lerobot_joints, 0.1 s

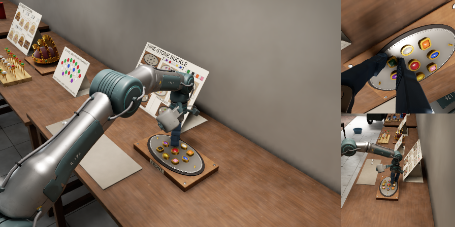R joints -5 61 52 -4 76 -116, 729 42 48, -15 -9 -98, -83 -53 18, 28. Torso joints 158. Base. Camera -77 -452 785, 71 46 -54, 58 -81 7
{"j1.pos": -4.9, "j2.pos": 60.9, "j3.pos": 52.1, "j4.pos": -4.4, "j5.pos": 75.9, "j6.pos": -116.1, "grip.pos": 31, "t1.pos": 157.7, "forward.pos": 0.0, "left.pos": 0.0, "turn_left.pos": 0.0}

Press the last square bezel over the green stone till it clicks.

{"j1.pos": -4.9, "j2.pos": 61.0, "j3.pos": 52.0, "j4.pos": -4.4, "j5.pos": 76.0, "j6.pos": -116.2, "grip.pos": 47, "t1.pos": 157.7, "forward.pos": 0.1, "left.pos": -0.1, "turn_left.pos": 0.0}
